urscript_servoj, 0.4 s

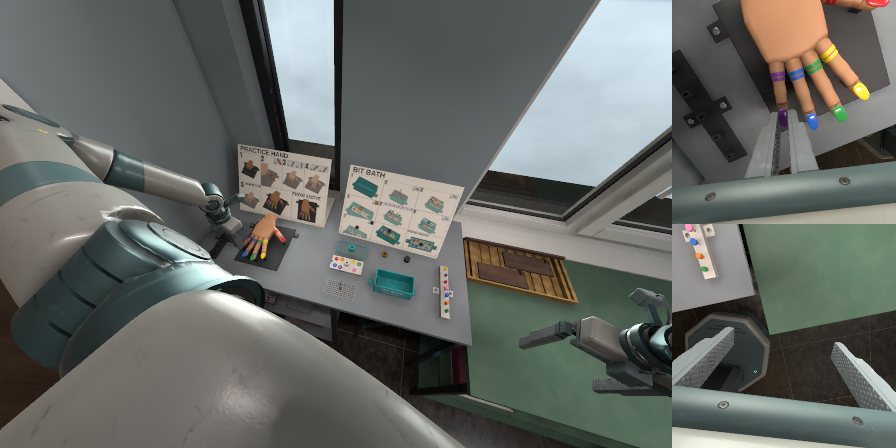R joints 61 64 -74 130 -107 90 -116, 445 -320 244, 1 0 -100, 0 -100 0, 128. L joints 18 92 -72 104 75 -38 22, 284 632 71, 0 0 -100, 4 -100 0, 11. Torso joints 897. Base. Head 35 52. Camera 115 45 815, 50 35 -79, 58 -82 0
servoj([1.0599, 1.1125, -1.2935, 2.2610, -1.8683, 1.5641, -2.0235]) # right
rq_move(0) # right
servoj([0.3177, 1.6113, -1.2557, 1.8186, 1.3072, -0.6612, 0.3894]) # left
rq_move(233) # left
set_torso([0.897])
set_base([0.000, 0.000, 0.0000])
set_head([0.6137, 0.9085])

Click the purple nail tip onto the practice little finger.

servoj([1.0606, 1.1107, -1.2937, 2.2601, -1.8681, 1.5656, -2.0227]) # right
servoj([0.3106, 1.5880, -1.2596, 1.7958, 1.2912, -0.6529, 0.3965]) # left
rq_move(255) # left
set_base([0.000, 0.000, 0.0002])
